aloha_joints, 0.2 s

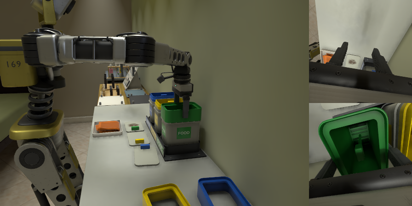R joints 90 27 -99 74 -87 81 -129, 531 -145 176, 0 0 -100, 6 100 0, 104. L joints 86 78 -79 102 91 -96 -69, 397 413 253, 0 0 -100, 100 -5 0, 58. Torso joints 456. Base. Camera 195 -959 457, 25 93 -27, 96 -26 0
[1.498, 1.368, -1.388, 1.784, 1.581, -1.682, -1.205, 0.53, 1.571, 0.473, -1.732, 1.297, -1.526, 1.412, -2.260, 0.95, 0.456, 0.000, 0.000, 0.000]

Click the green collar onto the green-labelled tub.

[1.499, 1.354, -1.388, 1.767, 1.580, -1.688, -1.208, 0.53, 1.530, 0.460, -1.749, 1.270, -1.545, 1.374, -2.271, 0.86, 0.455, 0.000, 0.000, 0.000]
